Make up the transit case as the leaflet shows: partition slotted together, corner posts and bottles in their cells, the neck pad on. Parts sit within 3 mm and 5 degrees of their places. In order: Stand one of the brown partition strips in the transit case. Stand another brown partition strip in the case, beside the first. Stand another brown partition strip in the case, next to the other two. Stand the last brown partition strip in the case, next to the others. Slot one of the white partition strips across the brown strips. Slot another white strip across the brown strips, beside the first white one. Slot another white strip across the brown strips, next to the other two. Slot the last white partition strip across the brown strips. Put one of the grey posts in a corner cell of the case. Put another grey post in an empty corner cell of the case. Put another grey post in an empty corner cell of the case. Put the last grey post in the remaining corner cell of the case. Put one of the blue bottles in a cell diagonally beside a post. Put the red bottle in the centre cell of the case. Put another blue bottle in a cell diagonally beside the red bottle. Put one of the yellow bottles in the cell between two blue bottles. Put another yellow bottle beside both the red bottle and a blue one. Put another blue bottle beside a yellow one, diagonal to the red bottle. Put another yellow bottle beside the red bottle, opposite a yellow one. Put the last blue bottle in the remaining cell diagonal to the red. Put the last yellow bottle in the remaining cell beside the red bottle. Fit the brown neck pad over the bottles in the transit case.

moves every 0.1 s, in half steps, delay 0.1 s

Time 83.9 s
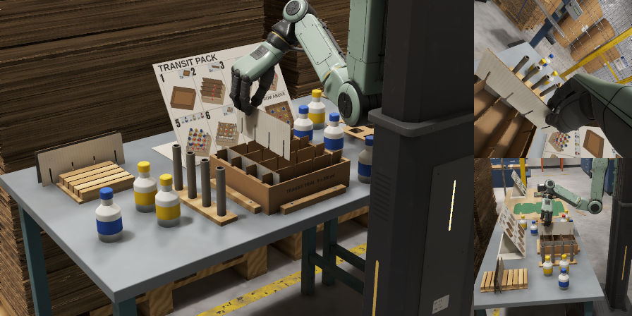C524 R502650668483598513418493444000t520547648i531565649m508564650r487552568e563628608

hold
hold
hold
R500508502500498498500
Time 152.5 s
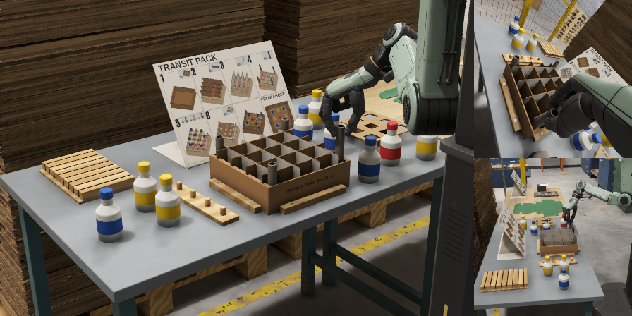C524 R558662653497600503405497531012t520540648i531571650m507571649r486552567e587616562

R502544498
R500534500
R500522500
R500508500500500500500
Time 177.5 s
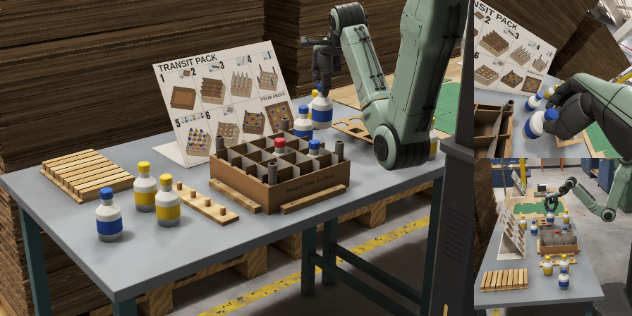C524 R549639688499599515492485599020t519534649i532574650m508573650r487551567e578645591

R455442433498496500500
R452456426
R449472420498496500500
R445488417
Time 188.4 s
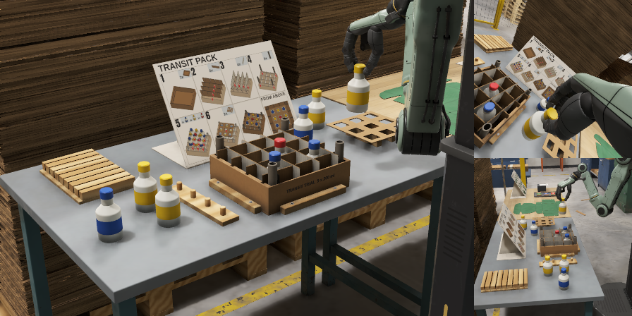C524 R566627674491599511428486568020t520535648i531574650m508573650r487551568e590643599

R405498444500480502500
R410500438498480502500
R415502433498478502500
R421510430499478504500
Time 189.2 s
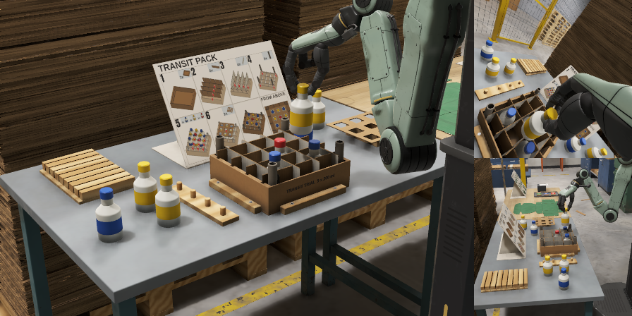C524 R531635648488599507410487541020t520535648i531574650m508573650r487551568e584647580

R493550493500488502500
R498528498
R500508500
hold
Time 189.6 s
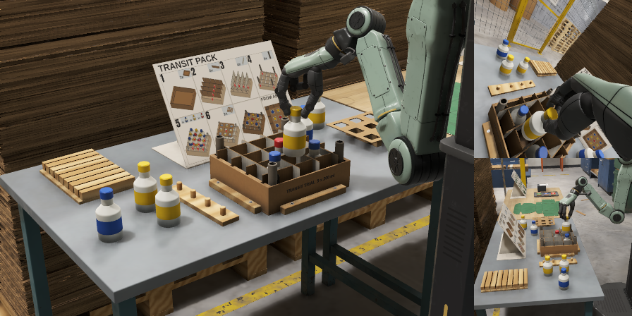C524 R529644646487599505407486534020t520535648i531574650m508573650r487551568e585647575

hold
R501504504498500498500
R501510506497500495500
R499518504
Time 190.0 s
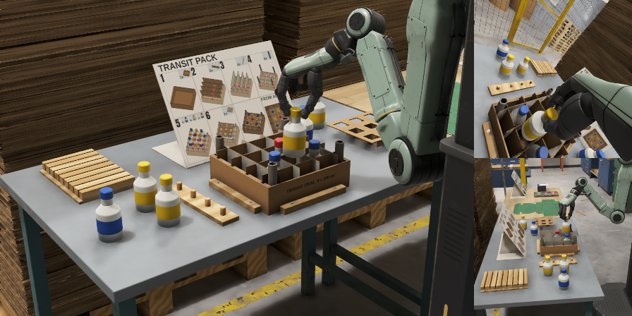C524 R529645647488599505407487535020t520535648i531574650m508573650r487551568e585647576

R500524502
R500528500
R500534498
R500548498
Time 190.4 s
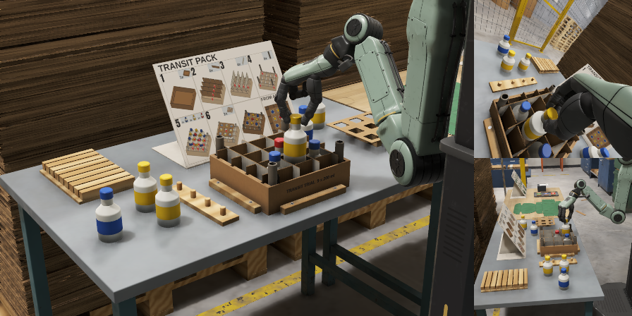C524 R529651647489599504407488535020t520535648i531574650m508573650r487551568e586647572

R500560500
R500562500
R502556498
R502542498
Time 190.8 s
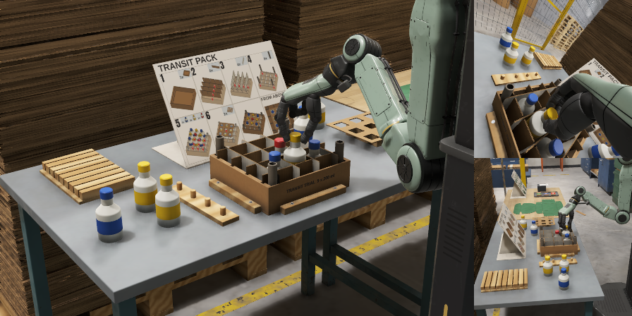C524 R529664647489599503407488535020t520535648i531574650m508573650r487551568e588647564

R500526500
R500510500
hold
hold
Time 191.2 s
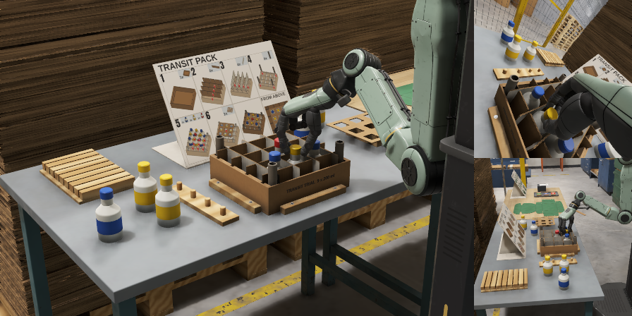C524 R529669647489599504407488535020t520535648i531574650m508573650r487551568e589647562

Rt501509498i499495499m500496499
Rt501500500i500499500m500499500
Rt500499500i500501500m500501500
hold
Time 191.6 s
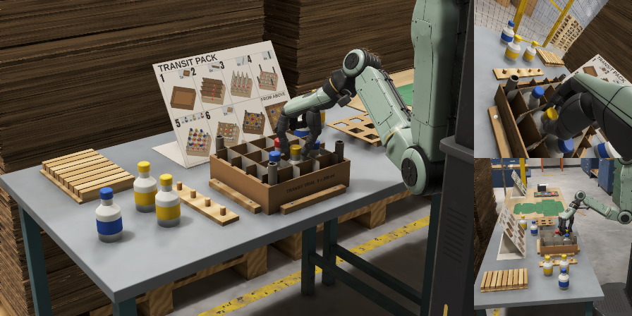C524 R529669647489599504407488535022t520533649i531575650m508574650r487551568e589647562

Rt500500499i500501500m500501500
Ri500501500m500501500
Rt500496500i500505500m500506500r500500501
R500496500t500492500i499511499m500511499r500498506
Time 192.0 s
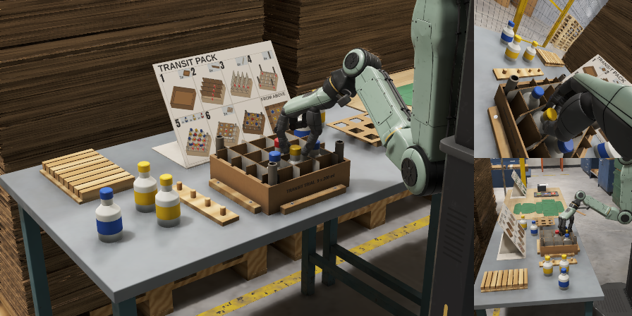C524 R529669647489599504407488535026t520532648i532578650m508577650r487551568e589647562

R500480500r500499506
R498460498t500496500i500505500m500506500r500499507
R487440494r500499506
R472436486r500499505
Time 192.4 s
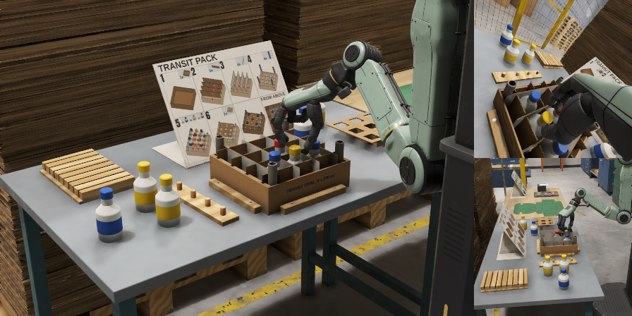C524 R528661646489599504407488535042t520525648i531587650m508586650r487549576e588647566

R445458474r500499503
R421486460
R410500454r500500501
R408502454
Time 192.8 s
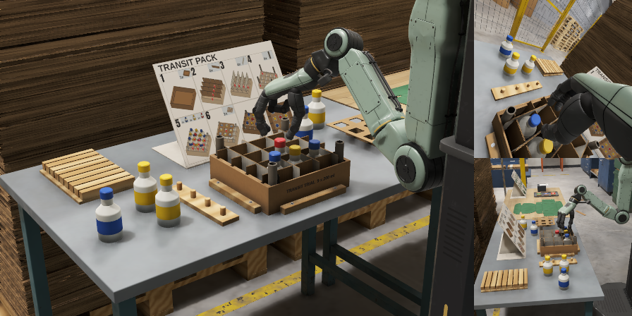C524 R512656639490599504407489535042t520525648i531586650m508586650r487548579e587648569

R410500454
R410500454501498504500
R410500454
R410502454
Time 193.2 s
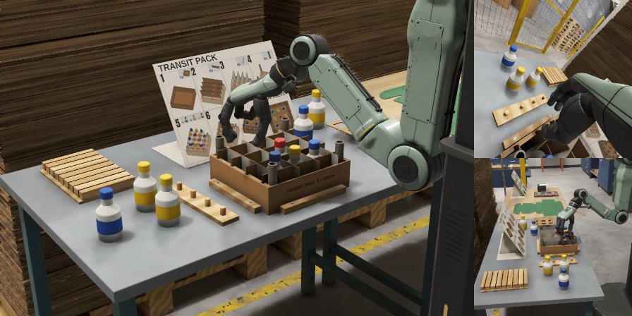C524 R494655630489599505407488534042t520525648i531586650m508586650r487549580e585647571

R410506454
R409510456
R409512456
R412516455
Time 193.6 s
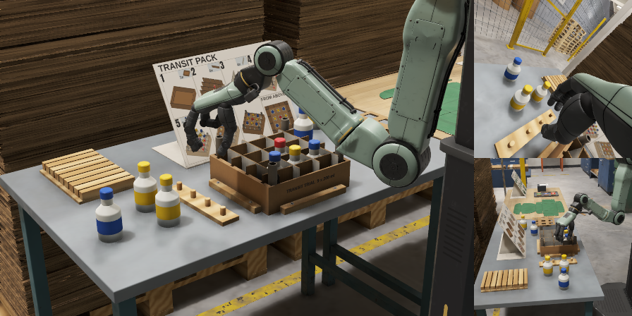C524 R472657619489599505407488534042t520525648i531586650m508586650r487549580e574646576

R415520457
R421522460
R440518471
R460512482499500504500
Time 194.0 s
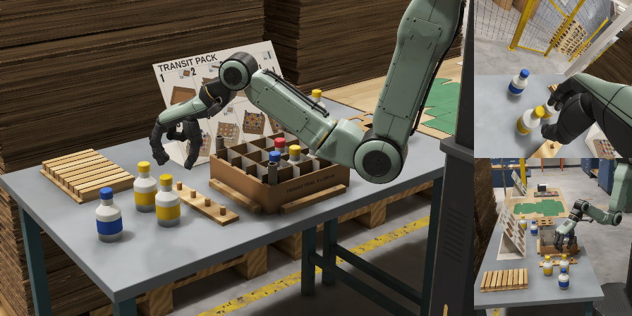C524 R455661610489599505407488534042t520525648i531586650m508586650r487549580e565645577

R481508491
hold
hold
R502512500t500501500i499498500m500498500
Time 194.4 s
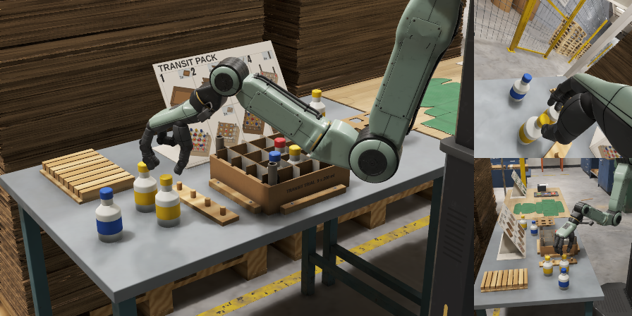C524 R452662609487599504407487534042t520525648i531586650m508586650r487549580e564645577

R502524498502500502500t500504500i499494500m500495500
R502528498
R502526500t500504500i500494500m500495500
R500524500t499503500i500495500m500495500
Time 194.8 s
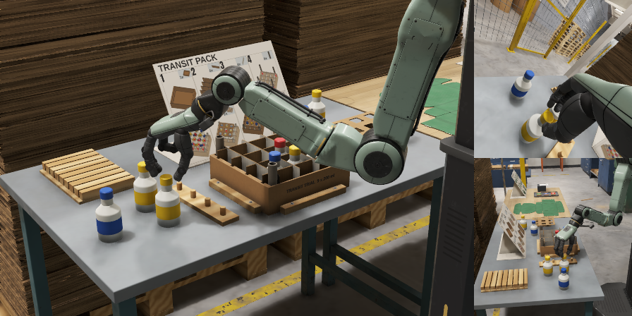C524 R453668609487599505407486534033t520529648i530580650m508581650r487549580e567645576

R500522500t499503500i500495500m500495500
R500512500t500503500i500494500m500495500
Rt500504500i500499500m500495500
Ri500501500m500495500
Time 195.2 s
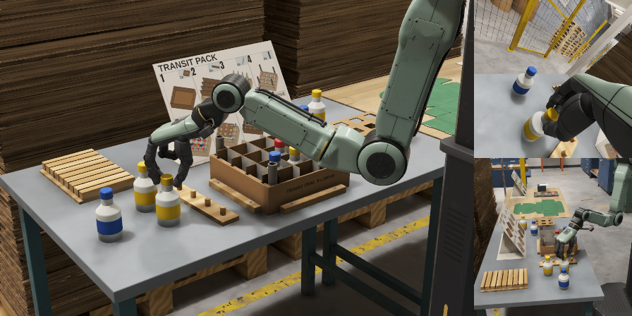C524 R452671609486599505407485534024t519532648i531575650m508575650r487549580e568646575

Rt500499501m500498500
Rt500506499i500494499m500497498r500500499
Rt501512497i499491498m500495497r500500496
Rt501509497i499494498m500497498
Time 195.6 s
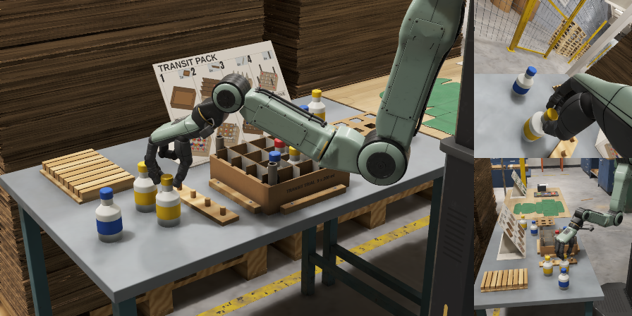C524 R452671609486599505407485534022t519533649i531574650m508574650r487549578e568646575

Rt501510497i499494498m500496498r500500496
Rt501511497m500495498r500500497
Rt501512497i499493498r500500497
Rt501513497m500494498r500500497
R502496500i499492498r500501497
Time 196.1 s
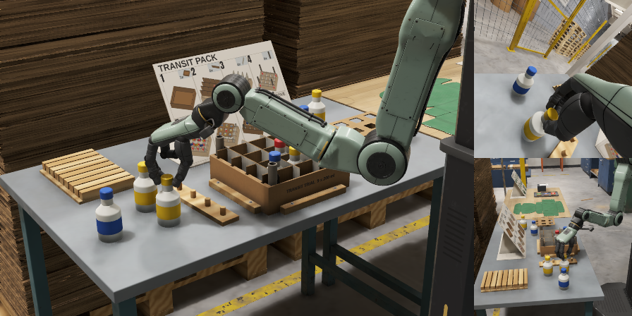C524 R452671609486599505407486534021t520533648i531574650m508573649r487549573e568646575

R507478505500502500500t501514497r500501497
R515456510r500501497
R527432520500502500500t502516496i499492498m499493498r500501497
R538416530500504500500t502518495i498491497m499492497
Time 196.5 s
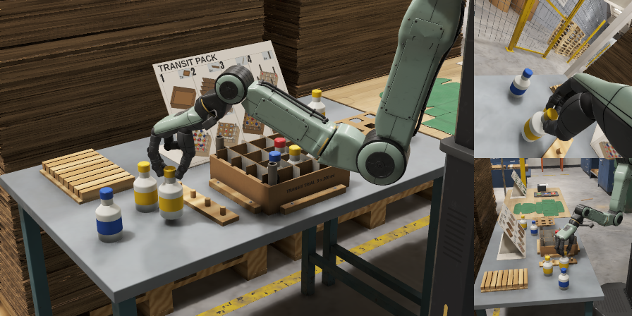C524 R456662611486599505408485535021t519534648i531574650m508573650r487550569e568645576

R545410535500506500500t502519495r500502499
R547410537500506498500t502520495i498489497m500491497
R550414542500504498500
R554422548498504498500
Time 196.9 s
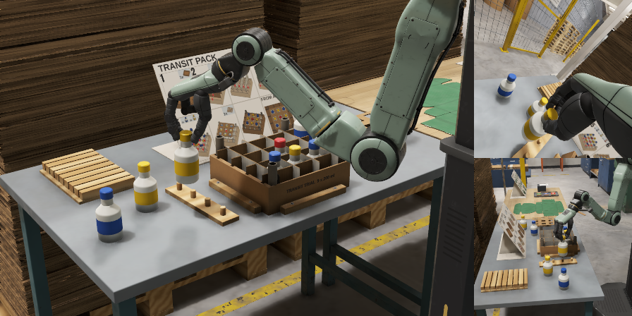C524 R467643620486599506409485539020t519534649i531573650m508573650r487552568e565644580

R560434559498506498500
R565448570500506498500
R566466576500506498500
R567482581500506498500
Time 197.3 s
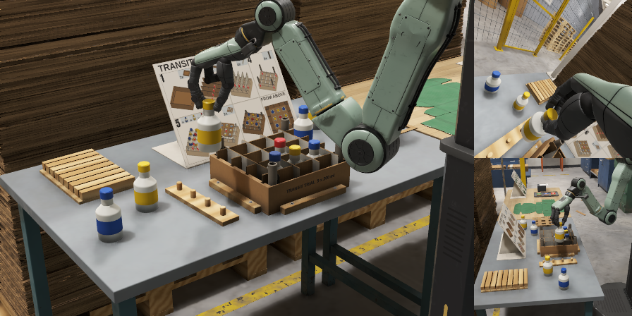C524 R481631634487599506411485543020t519534649i531573650m508572650r487552568e563643587

R571492581500506498500
R576496578500506498500
R578498572
R583498565500506500500
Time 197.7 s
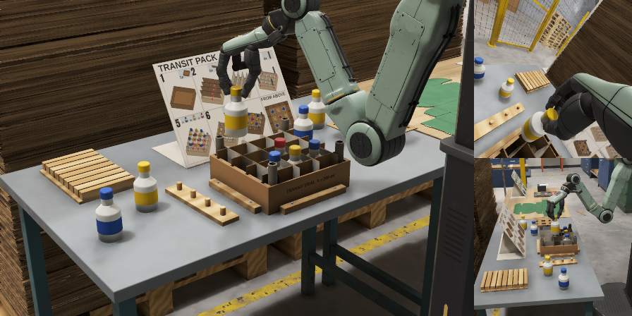C524 R497631651487599506412486546020t519534649i531573650m508572650r487552568e568643593

R589498555
R594500548502506498500
R597504544500506498500
R595510540500506498500
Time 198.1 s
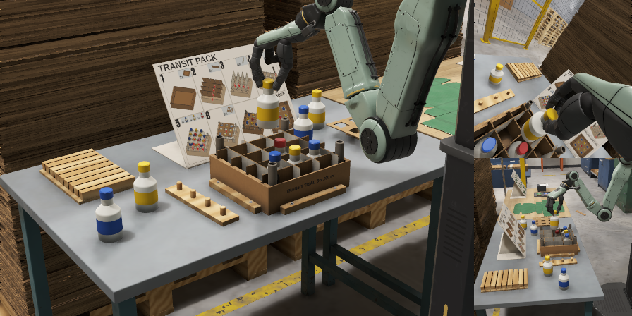C524 R518631663487599507414485549020t519534649i531573650m508572650r487552568e576643596

R582534532500506498500
R561558523500506498500
R534558513500506498500
R514546504
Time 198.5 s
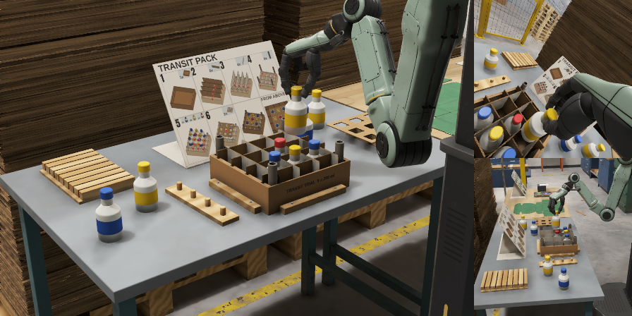C524 R532641668487599508417485553020t519534649i531573650m508572650r487552568e582645589

R502526500
hold
hold
hold
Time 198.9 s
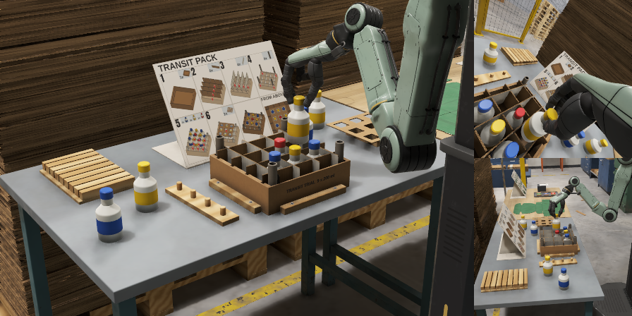C524 R533644668488599508417486553020t519534649i531573650m508572650r487552568e583646587

R500506502498500498500
R497516506t503520494m499491496
R497522504
R500524500
